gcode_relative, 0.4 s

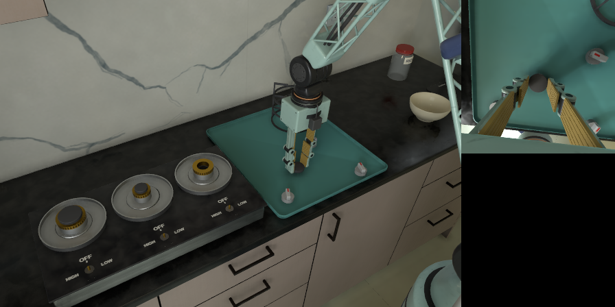R 615 60 891, 0 0 -100, 0 -100 0, 46. Camera -103 714 1737, 66 -37 -65, -50 -87 -1

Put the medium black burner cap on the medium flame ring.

G91 G1 X10.8 Y51.8 Z49.7 A0.0 B0.0 C0.0 S38.8
